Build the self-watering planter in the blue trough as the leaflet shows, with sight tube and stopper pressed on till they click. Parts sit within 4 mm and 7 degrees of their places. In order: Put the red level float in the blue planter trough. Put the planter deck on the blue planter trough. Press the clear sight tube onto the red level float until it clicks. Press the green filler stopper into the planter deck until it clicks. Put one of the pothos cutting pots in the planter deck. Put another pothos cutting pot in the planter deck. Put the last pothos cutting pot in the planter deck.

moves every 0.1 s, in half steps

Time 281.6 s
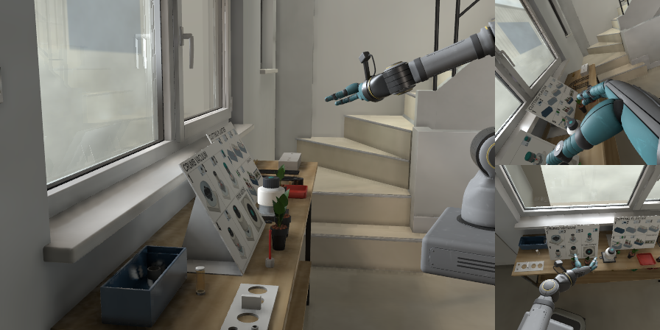C510 R555522609412533535539507592080t513490603i518589604m503590605e655485540

R498500502
Rm500499500
Ri498500500m500484499
Ri496500500m500463488
Ri496500500m501452468
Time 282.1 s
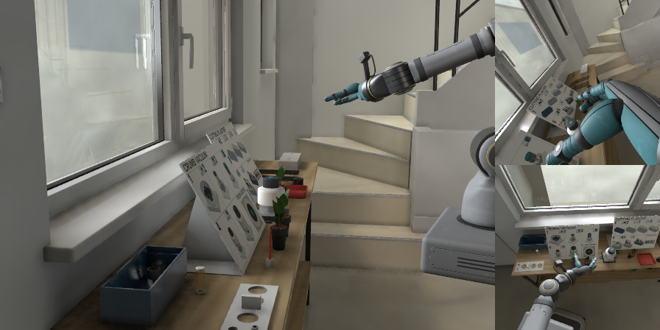C510 R555522609412533535539507592074t513490603i515589604m503564600e655485540

Ri497500500m502462462
Rm502482471
Rm501495487
Rm500498494
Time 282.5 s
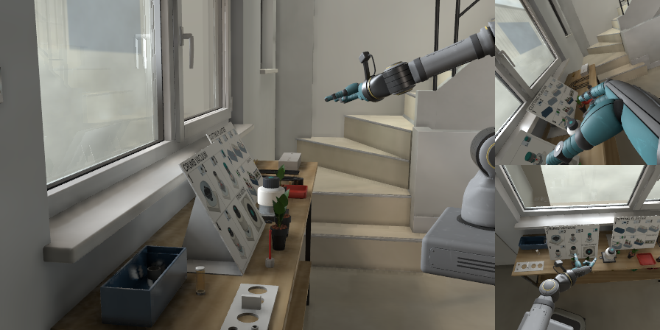C510 R555522609412533535539507592060t513490603i513589604m505537566e655485540

Rm500500496
R488522504497506496500t500506501i499495501
R469554507494516491500t500511501i499489501
R457596507490528485500t500512501i500488501
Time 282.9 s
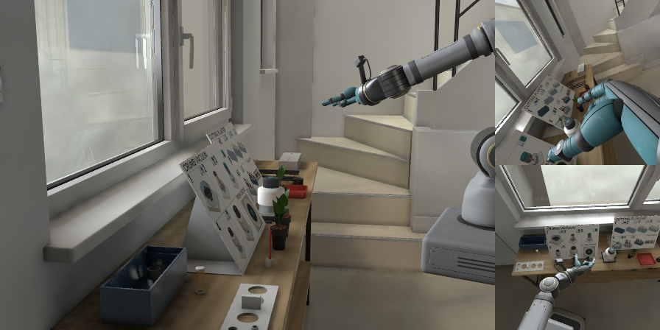C510 R553525610414535537542508591053t513494604i513584605m505537563e652484541

R454630503487538480500t500513500i500487500
R477650494484544476500t500512500i500488500
R505658483484546476500t500513500i500488500
R534656474484546476500t500513500i500488500
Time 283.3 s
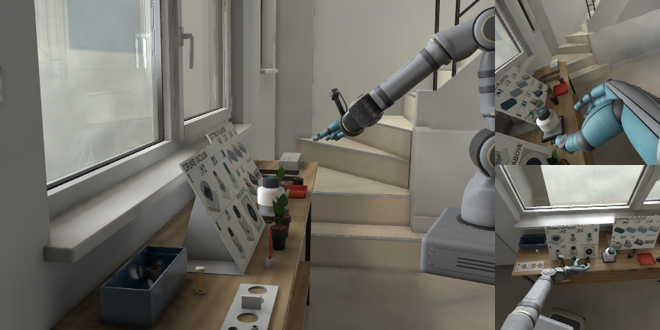C510 R550552609431549553565508576028t513511605i513567605m505537563e629482545

R554654469484546476500t500501500i500498500
R564650467484544476500t500512498i501488498m500500498
R568650467484544474500t500499500i500498500m500499500
R564638469486540476500t500503500i500496500
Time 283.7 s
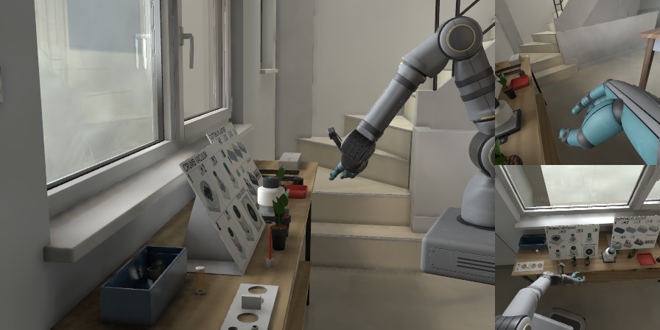C510 R560577604453562563582504557017t513518604i513559605m505536562e611487547

R556622473487536480500t500504500i500496500m500500501
R542588481490526485500t502523494i503478493m500500498
R525550490t500501500i499500500m500501500
Rt500497501i499505501
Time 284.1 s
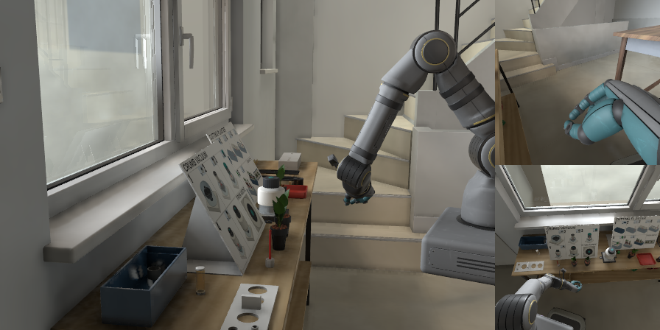C510 R567591601468568565590500544002t513528603i514549603m505537562e598493549

Rm500500501
hold
hold
R500500502500502500500
hold
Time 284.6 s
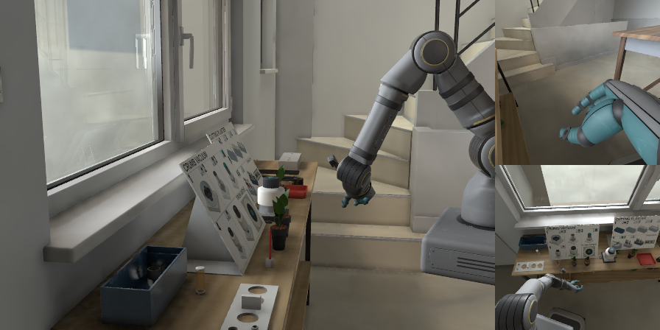C510 R567591601468569565590500544014t513520605i513558605m505537562e598494549

Ri500501500 B503502505
B509506518
B517512535
R496500501 B525518550
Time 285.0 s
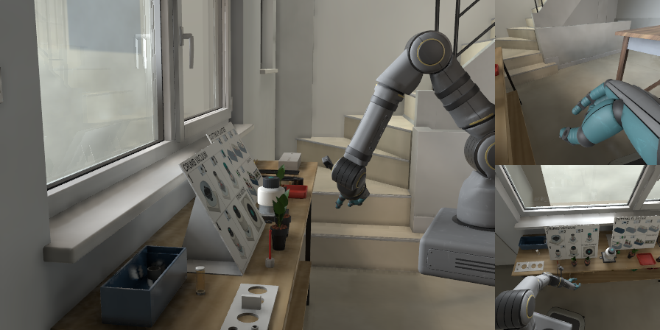C510 R560591596465569564588500548015t513520605i513559605m505537562e593494546

B531522561
B533525568
B533525569
B531523563
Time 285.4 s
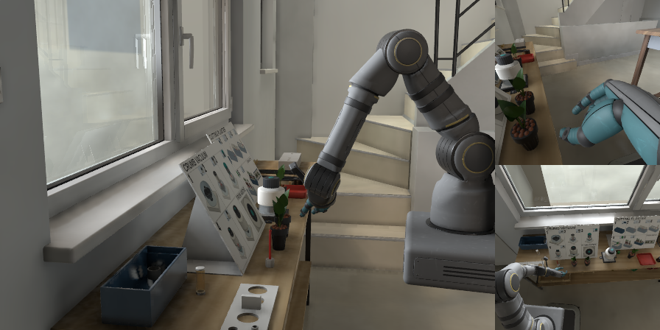C510 R534591576454569556577500563015t513520605i513559605m505537562e576494533

B526519553
B519514539
B510507521
hold
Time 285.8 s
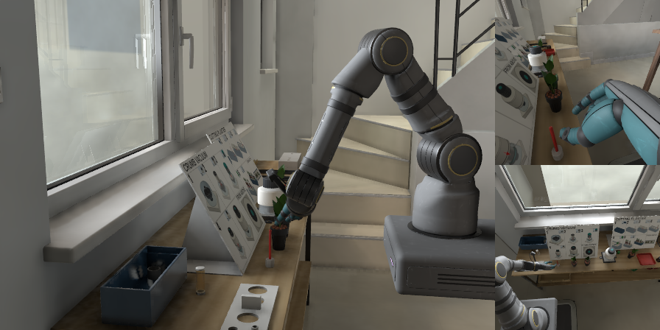C510 R520591561448569551569500572015t513520605i513559605m505537562e566494523

hold
hold
hold
hold
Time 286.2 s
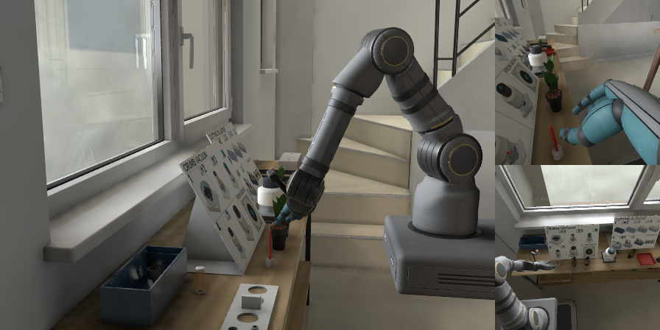C510 R520591561448569550569500572015t513520605i513559605m505537562e566494523

hold
R498506500
R496510497
R496510497500498500500
hold
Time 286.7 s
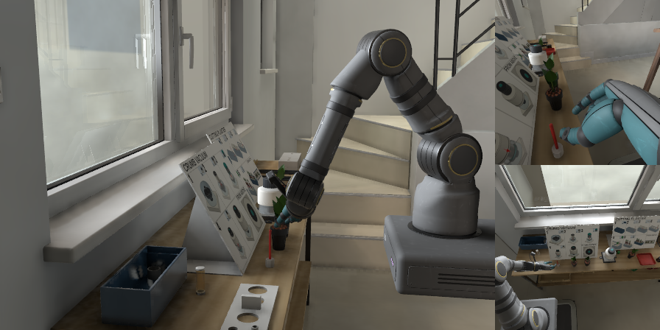C510 R520593560447569550569500572015t513520605i513559605m505537562e565495523

hold
R500500502
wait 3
R482522517
R467542532
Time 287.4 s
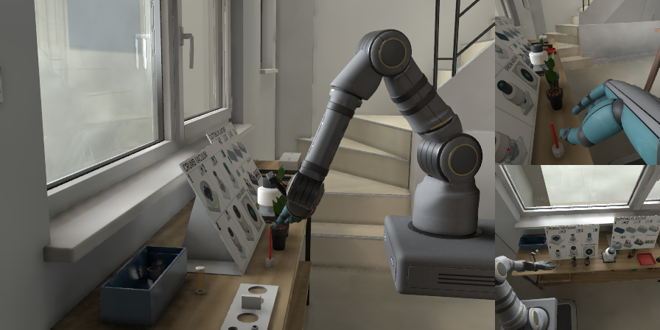C510 R519593561447569550569500573015t513520605i513559605m505537562e565495523

R460552539
R465544534
R479528522
hold
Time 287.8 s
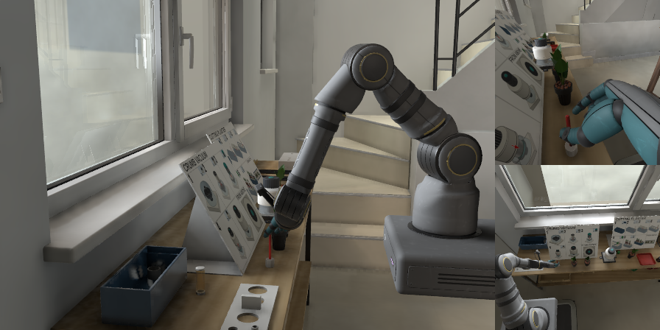C510 R514600566448569550569500572015t513520605i513559605m505537562e557502523

hold
hold
hold
Rt500506500i500496500
hold
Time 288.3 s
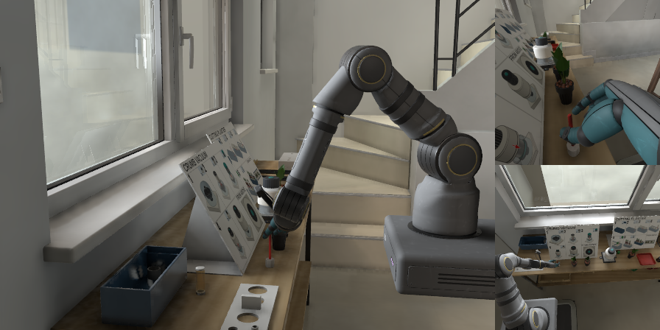C510 R513601567447569550569500573012t513522605i513557605m505536562e557502524

Rt500506500i500496500
Rt500505500i500496500
Rt500505500i500496500
Rt499505500i500496500
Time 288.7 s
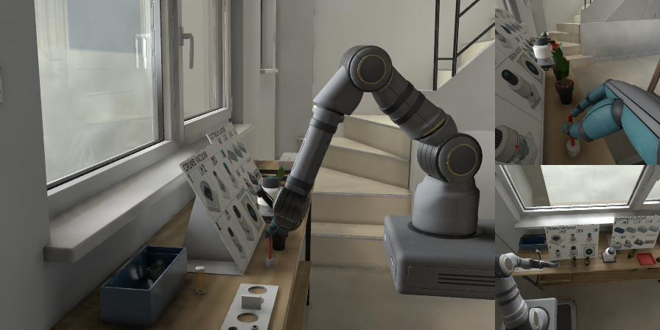C510 R513601567447569550569500573004t513528605i513553605m505536562e557502524

Rt499505500i500496500
Rt500505500i501496500
Rt500505500i500495500
Rt500505500i500495500
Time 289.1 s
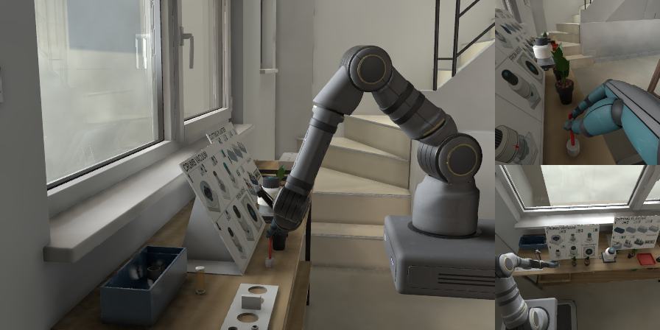C510 R513601567447569550569500573000t513533605i513549606m505536562e557502524

Rt500503499i500499499
Rt501505498i501496498m500500498
R498480500m500500497
R496444499t501507498i501494499
